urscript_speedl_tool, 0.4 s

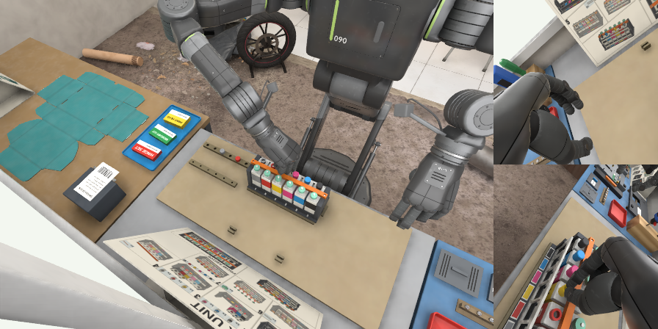R 53 638 419, 0 100 -1, 84 -1 -54, 0, tips 15 40 124, 17 52 126, 7 44 67, -10 41 61, -21 40 55. L 283 568 256, 0 100 0, 54 0 84, 40, tips 15 -19 124, 24 -74 125, 6 -74 125, -10 -41 66, -22 -39 59. Base. Camera 772, -7 83 56, 100 8 0

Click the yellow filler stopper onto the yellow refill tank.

speedl(in_tool([0.003, -0.100, -0.074, 0.02, 0.00, 0.74]), a=5) # right
rq_move(228) # right
set_thumb([-0.001, -0.047, 0.007]) # right
set_index([-0.009, 0.055, 0.009]) # right
set_middle([0.000, 0.000, 0.014]) # right
set_ring([0.000, -0.004, 0.009]) # right
set_little([-0.001, -0.002, 0.007]) # right
speedl(in_tool([0.000, -0.005, 0.002, 0.00, 0.00, 0.00]), a=5) # left
rq_move(149) # left
set_thumb([0.000, 0.000, 0.000]) # left
set_index([0.000, 0.000, 0.000]) # left
set_middle([0.000, 0.000, 0.000]) # left
set_ring([0.000, 0.000, 0.000]) # left
set_little([0.000, 0.000, 0.000]) # left
set_base([0.000, 0.000, 0.000])
